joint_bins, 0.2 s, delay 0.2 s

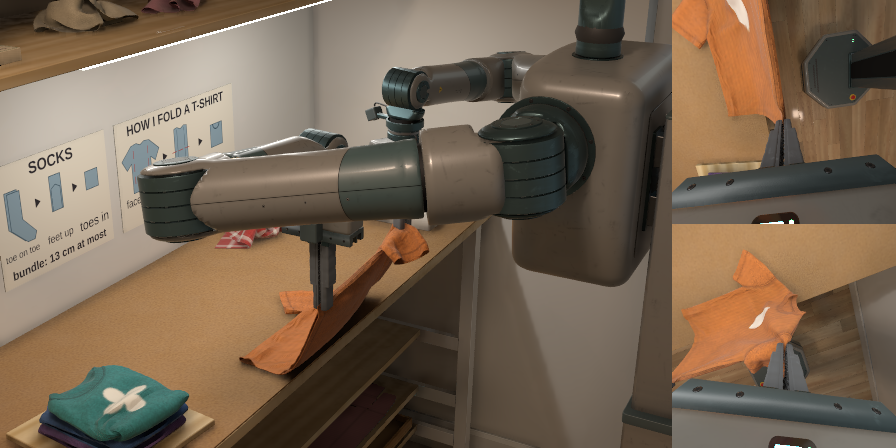R joints 74 49 -77 132 -99 97 110, 455 -216 210, 0 0 -100, -47 -88 0, 4. L joints 83 29 -96 125 -101 86 7, 455 80 169, 0 0 -100, -100 0 0, 3. Torso joints 798. Base. Camera -290 1323 892, 46 -80 -37, -87 -50 -1

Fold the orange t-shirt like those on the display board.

128 128 128 128 128 128 128 13 128 128 128 128 128 128 128 11 128 128 128 128
